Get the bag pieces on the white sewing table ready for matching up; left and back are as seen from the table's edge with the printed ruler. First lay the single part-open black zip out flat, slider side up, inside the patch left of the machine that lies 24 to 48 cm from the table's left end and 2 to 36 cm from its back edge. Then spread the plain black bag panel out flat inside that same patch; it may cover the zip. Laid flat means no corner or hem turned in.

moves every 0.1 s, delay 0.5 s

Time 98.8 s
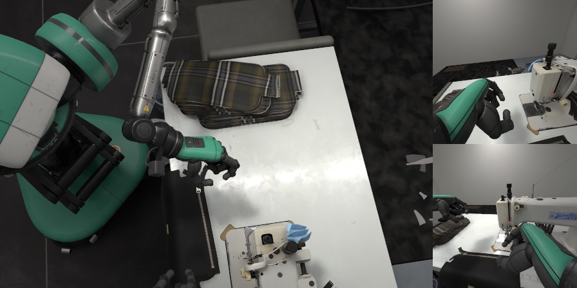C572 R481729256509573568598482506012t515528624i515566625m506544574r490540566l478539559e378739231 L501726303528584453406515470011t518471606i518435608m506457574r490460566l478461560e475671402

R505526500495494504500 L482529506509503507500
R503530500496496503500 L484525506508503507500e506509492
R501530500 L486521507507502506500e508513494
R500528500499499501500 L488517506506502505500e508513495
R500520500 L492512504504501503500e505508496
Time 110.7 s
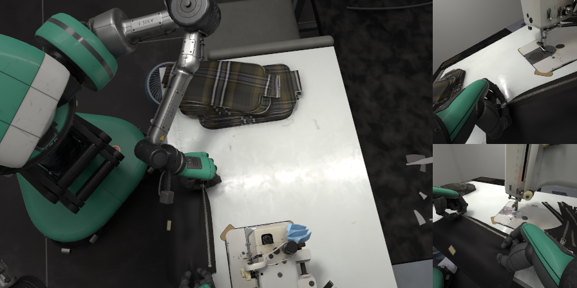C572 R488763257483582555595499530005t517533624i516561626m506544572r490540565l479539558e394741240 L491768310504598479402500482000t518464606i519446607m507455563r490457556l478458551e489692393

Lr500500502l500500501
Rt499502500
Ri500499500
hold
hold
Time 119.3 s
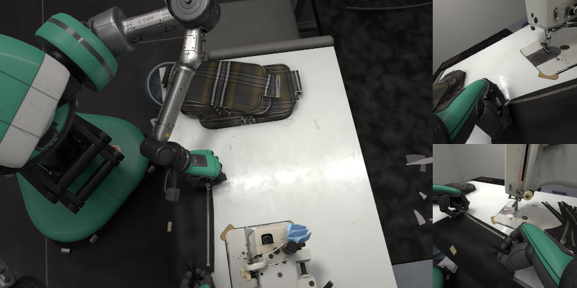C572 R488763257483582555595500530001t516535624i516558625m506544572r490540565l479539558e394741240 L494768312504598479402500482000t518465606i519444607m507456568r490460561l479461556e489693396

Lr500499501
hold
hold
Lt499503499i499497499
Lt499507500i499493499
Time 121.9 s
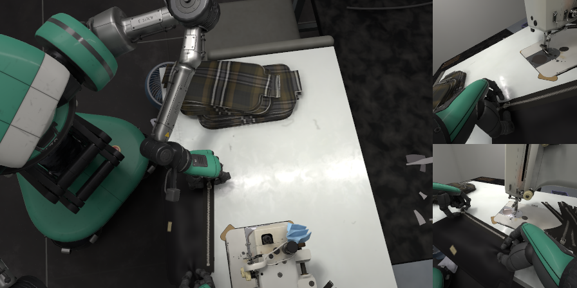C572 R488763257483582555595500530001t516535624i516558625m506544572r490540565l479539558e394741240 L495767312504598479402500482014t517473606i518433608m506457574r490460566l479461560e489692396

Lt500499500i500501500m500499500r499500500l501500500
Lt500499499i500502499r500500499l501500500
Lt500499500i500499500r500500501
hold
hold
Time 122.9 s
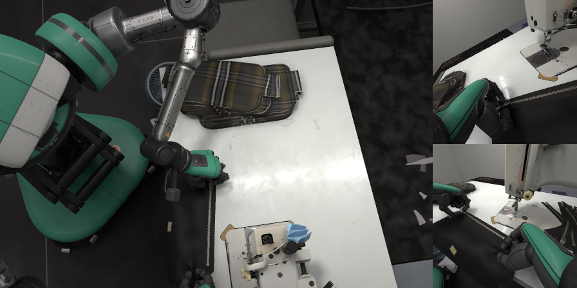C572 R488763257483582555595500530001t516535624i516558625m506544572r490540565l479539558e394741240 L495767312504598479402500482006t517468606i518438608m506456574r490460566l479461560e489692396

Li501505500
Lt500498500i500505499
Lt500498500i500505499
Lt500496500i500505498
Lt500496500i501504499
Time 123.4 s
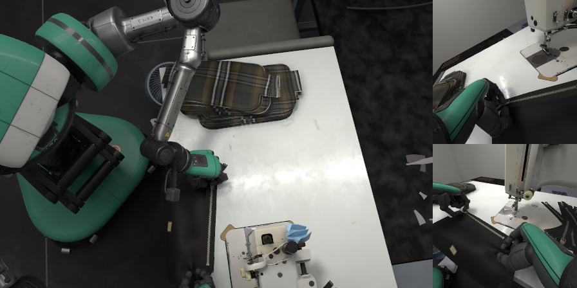C572 R488763257483582555595500530001t516535624i516558625m506544572r490540565l479539558e394741240 L495767312504598479402500482000t517464606i518443608m506456574r490460566l479461560e489692396

Lt500495500
Lt500495500
Lt500494499
hold
Lt501493499
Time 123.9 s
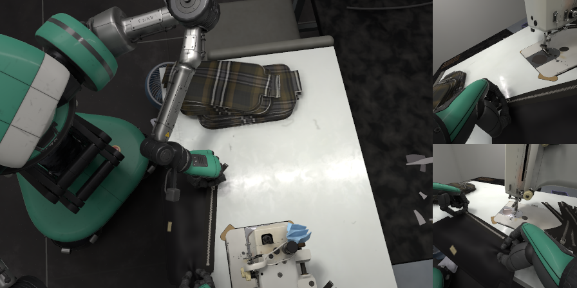C572 R488763257483582555595500530001t516535624i516558625m506544572r490540565l479539558e394741240 L495767312504598479402500482000t517462606i519450608m506456574r490460566l479461560e489692396

Lt501496497i500504497r500500499
Lt502494495i501507495m500500497r500500497l500500498
Lt502492494i502509494l500500497
Lm500500497r500500497
Lm500500497r500500497l501500497
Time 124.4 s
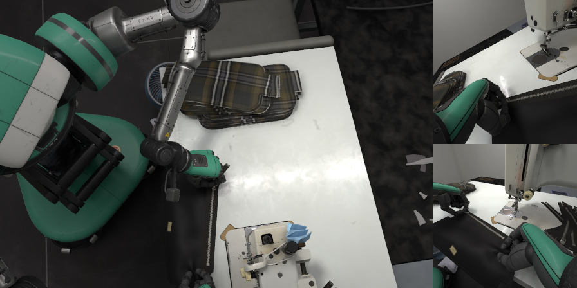C572 R488763257483582555595500530001t516535624i516558625m506544572r490540565l479539558e394741240 L495767312504598479402500482000t517459608i520449609m506456574r490460566l479461560e489692396

Lm500500497r500500497
Lt501495498i501503498m500500497r500500497l501500498
Lt501497498i501501498m500500497r500499498l500499498
Lt501498498i501500499m500501500r500498500l499499500
Lr500499501l500500501
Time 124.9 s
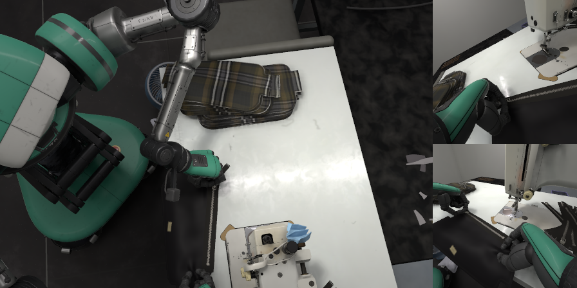C572 R488763257483582555595500530001t516535624i516558625m506544572r490540565l479539558e394741240 L495767312504598479402500482000t517459607i519449608m506456571r490460563l479461557e489692396

Li500502498m500500502
Lt500501499i499499499m500500502r499500502l500500502
Lt500507500i499492500m500500504l500500502
Lt500512501i498488500m500500505r500499503l500500503
Lt500511500i498489500m500500503r500500502
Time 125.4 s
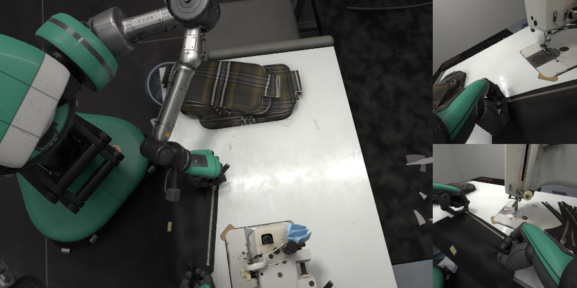C572 R488763257483582555595500530001t516535624i516558625m506544572r490540565l479539558e394741240 L495767312504598479402500482000t517459607i520448608m506456568r491459560l479460554e489692396

Lt500507500m500500502r500500502l500500502
L501500500
L506499500500506500500t501500500i500499500r500501501
L512499499500512500500t500499500r500501501l501501501
L512502500500514500500
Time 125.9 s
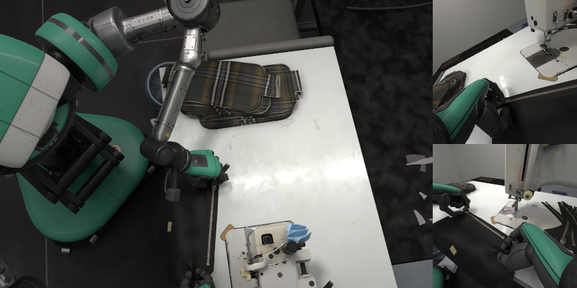C572 R488763257483582555595500530001t516535624i516558625m506544572r490540565l479539558e394741240 L495767312504598479402500482005t517467607i518438608m506457573r490459564l478460558e489692396

L507506500500512500500
L504507500500509500500
L505504500500506500500i500501500
L507502500500505500500
L508501501500505500500
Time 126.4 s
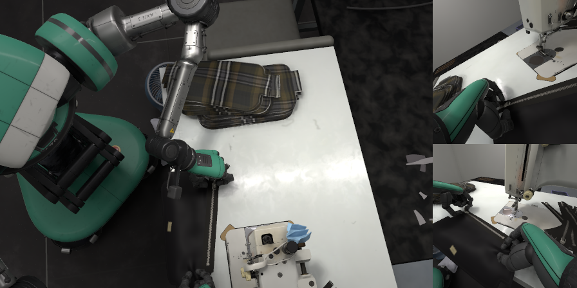C572 R488763257483582555595500530001t516535624i516558625m506544572r490540565l479539558e394741240 L497766311502598479400500492011t517471606i517434608m506457574r490460566l479461560e488693399

L506501501
Li500501500
hold
hold
L499500499
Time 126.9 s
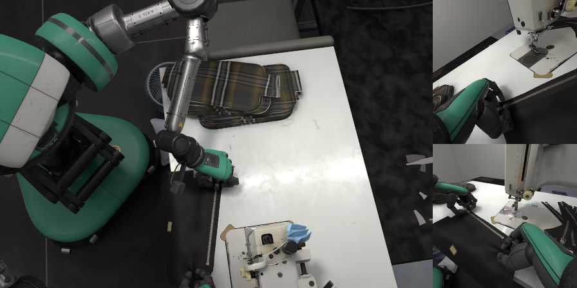C572 R488763257483582555595500530001t516535624i516558625m506544572r490540565l479539558e394741240 L500769311499598479400500505010t517470606i518435608m506457574r490460566l479461560e488695404

L498500499t500497499i500503499m500500499r500500499l500499499
L498500499t500496500i500505500m500499500r500500501l500499500
Lt500496500
Li500504501m500500501r500500501
Lt500498500i500505500l500501500
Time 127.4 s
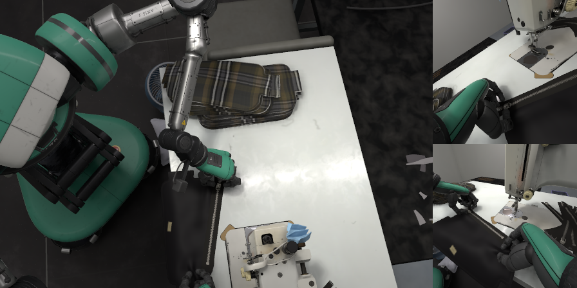C572 R488763257483582555595500530001t516535624i516558625m506544572r490540565l479539558e394741240 L501769312498598479400500507009t517470606i518435608m506457574r490460566l479461560e488696405

Li501505500
Lt500498500i501506499
Lt500501500i500501499
Lt500498499i500503498m500500499r500500499
Lt501495497i501506497m500500497r500500497l501499498
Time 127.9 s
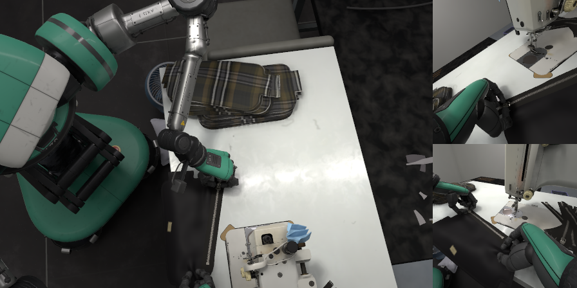C572 R488763257483582555595500530001t516535624i516558625m506544572r490540565l479539558e394741240 L501769311498598479400500507003t517466606i518441608m506456574r490460566l479460560e488696405

Lt501493497i501507497
Lm500500497r500500497l501499497
Lm500500497r500500497
Lm500500497r500500497l500500498
Li502507496m500500497r500500497l500500498
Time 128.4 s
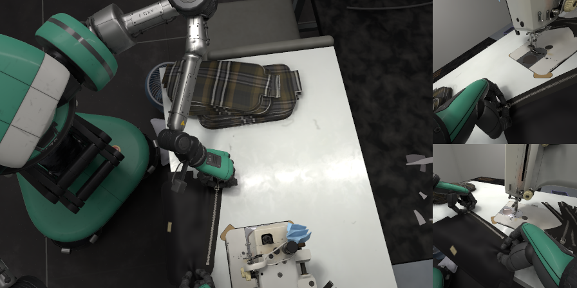C572 R488763257483582555595500530001t516535624i516558625m506544572r490540565l479539558e394741240 L501769311498598479400500507001t517466607i519444608m506457574r490460566l478461560e488696405

hold
L500499501500501500500m500500497r500499497l500499498
R500505500 L500497503501502500500
L500495510502504500500t500492496i500507496m500500497r500499497l500499498
L500494517503507500500
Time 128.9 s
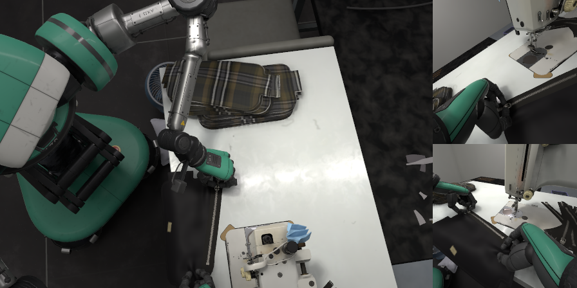C572 R488763257483582555595500530001t516535624i516558625m506544572r490540565l479539558e394741240 L501769311498598479400500507000t517466607i519444608m507456569r490460561l479460556e488696405

R499505500 L502495524503512499500m500499498r500499498l500499498
L504498527504516499500
L507500526504518499500
L509500522504519499500m500499499r499498499
L512500518503519499500
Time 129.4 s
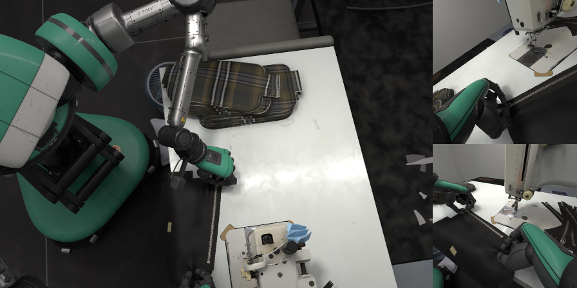C572 R488763257483582555595500530001t517535624i516557625m506544572r490540565l479539558e394741240 L501767314498598481401500511000t517466607i519445609m507456565r490459558l478459553e487696407

L514500516503519498500
L517500514503519498500
L520500513503519498500
L523500512503520498500
L525500512503520497500
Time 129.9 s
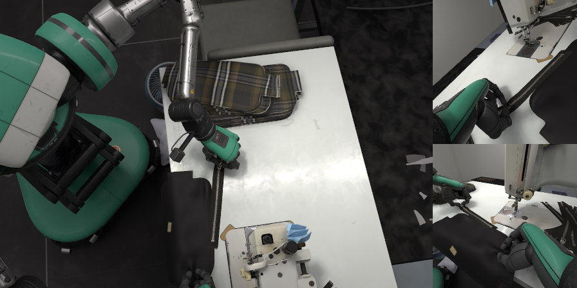C572 R488763257483582555595499530001t517535624i516557625m506544572r490540565l479539558e394741240 L503766326495599488408500538001t517466607i519445609m507455563r490457556l478458551e480704425

L528500511503519496500
L531499510503519495500
L533499509503519495500
L534499509503519495500
L535500509503518494500
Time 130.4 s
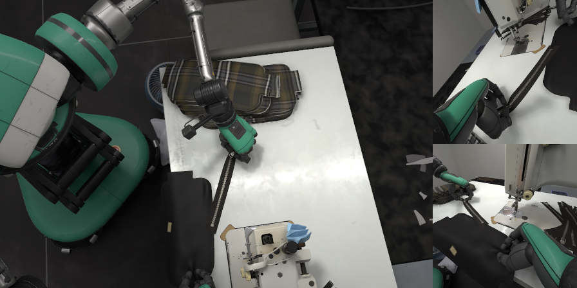C572 R488763257483582555595499530001t517535624i516557625m506544572r490540565l479539558e394741240 L513767334495600495425500567001t517466607i519445609m507455563r490457556l478458551e474711434

L537500508502518494500
L539500507502517494500e513494485
L541499506502516493500
L541500506502513493500
L542499505502510493500
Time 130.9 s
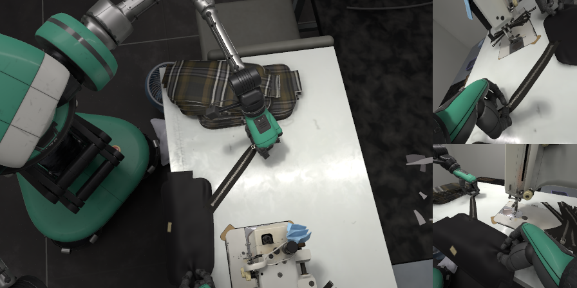C572 R488763257483582555595499530001t517535624i516557625m506544572r490540565l479539558e394741240 L529766339502600501451500587001t517466607i519445609m507455563r490457556l478458551e475710433

L540500504502506493500
L539501502501503493500
L534502500501501494500
L530501498501501495500
L523501498501501495500
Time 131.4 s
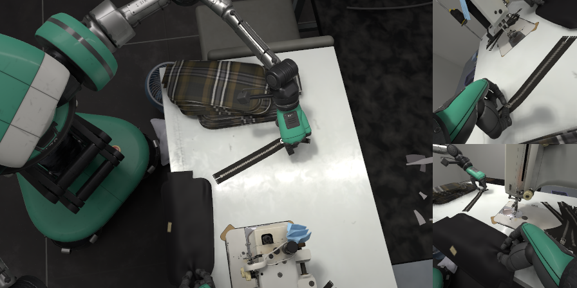C572 R488763257483582555595499530000t517535624i516557625m506544572r490540565l479539558e394741240 L549767342512599503475500597001t517466607i519445609m507455563r490457556l478458551e481707425

L517501498
L510501499501500498500
L505500499
L501500500500500499500
hold
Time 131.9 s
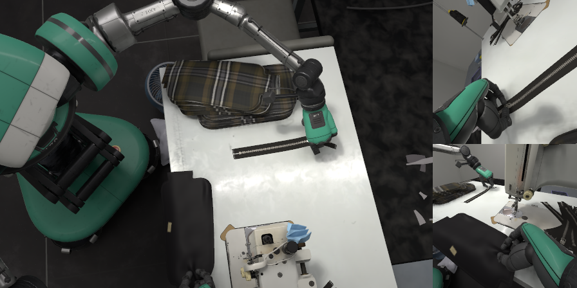C572 R488763257483582555595499530000t517535624i516557625m506544572r490540565l479539558e394741240 L567767342521598504480500598001t517466607i519445609m507455563r490457556l478458551e487706414

hold
Lt501494497i501506497
Lt500498499i500502499
Lt500501500i500499500
Lt500502500i500498500
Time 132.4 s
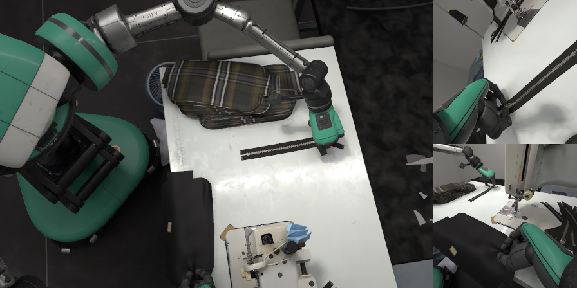C572 R488763257483582555595499530000t517535624i516557625m506544572r490540565l479539558e394741240 L570768342524597504481500598001t517466607i519445609m507455563r490457556l478458551e488706410

Lt500503500i500497500
Lt500506501i499492499m500501504r500501502l500501501
Lt500508501i499490499m500501506r500502506l501502505
Lt500504500m500500506r500501504l500501503
Lt500501499m500500506r501503504l501501505
Li500499500m500501505r500502504l501501504
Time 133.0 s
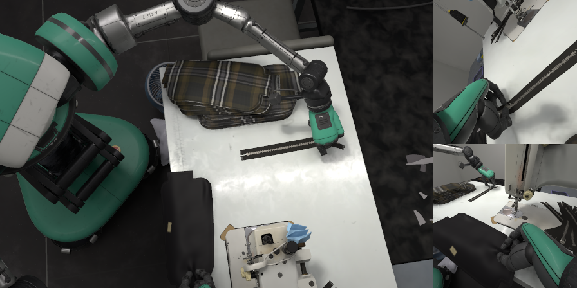C572 R488763257483582555595499530000t517535624i516557625m506544572r490540565l479539558e394741240 L570767342524597504481501598002t517466607i519444609m507455563r490457556l478458551e488706410

Lm500501504
L501496500r500500502l500500502
L501491500m500500501r500500502l500500501
R501505500500503500500t498496501i499505501m500500501 L500485500500499501500
R504505501500506500500t498489501i499513501r500500501l500500501 L498482502500498502500t500503500i499497500r500499501
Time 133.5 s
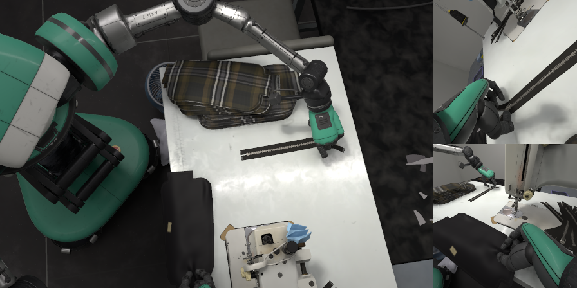C572 R488763257483582555595499530000t517535624i516557625m506544572r490540565l479539558e394741240 L570767342524597504481501598014t517473607i517433608m507455570r490459561l478460555e488706410

R506505502500510501500t498484500i499518500m500500502 L495479506498496504500t500508501i499493500r500499501
R507505503500512501500t498484499i499518500 L493477510497493506500t499507500i499493500
R507505502499514500500t498486499i499515500e488504494 L491475515495489508500
R507504502499514500500t497487500i498515501 L489474517494487510500
R506504501500515500500t497488501i498516501 L488474519494486510500t500501500
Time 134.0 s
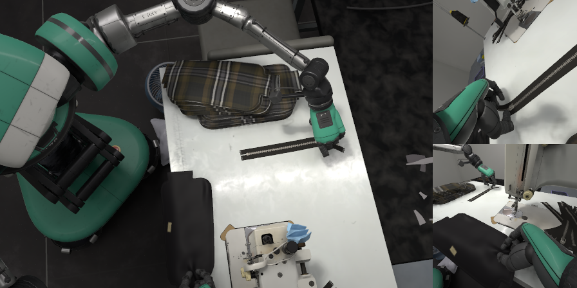C572 R488763257484582555596499529001t517534624i516557625m506544573r490540565l479539558e393741239 L570764342524597504480500598013t517473606i518433608m507456574r490461565l478461559e488705410

R505505502500516500500t497490501i498513501 L488474518494486511500
R504505500500516500500i498512501 L488474518494486511500
R503505500500515501500t498498501i499506501 L488474518494486511500
R502505500500515501500t499502500i500501500m500500499 L488475519495487511500
R501505500500516500500t499502500i499500500r500500499l500500499 L488474519494487511500
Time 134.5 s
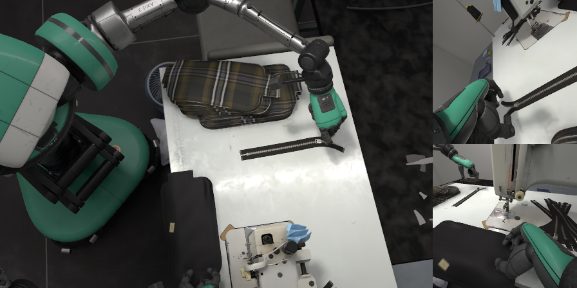C572 R492763257495582557600499509023t516520623i516572624m506544574r490540566l479539559e389743238 L566752347513599501466504594024t516480606i516426608m507456574r490460566l479461559e485702417

R500506499500515500500t499502500i499500500m500500498 L488475519494487511500
R500505499500514501500 L488476518495487511500
R500505500500511501500 L490480515496489509500
R500505500500509500500i499500500 L493485511497492507500
L497492506498495504500
